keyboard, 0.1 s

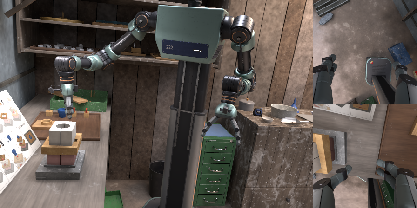R -374 405 1180, 9 100 0, -32 3 95, 58, tips 0 -40 146, 12 35 147, -12 35 147. L 313 400 1031, -12 95 -27, -92 0 39, 126, tips 0 75 145, 12 -74 147, -12 -74 147. Base. Camera 1377, 3 26 96, 100 -10 0

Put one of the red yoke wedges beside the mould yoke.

R> a10 f8 w19 q1 l1 x6 thumb 0 0 1 index 0 5 1 middle 0 5 1
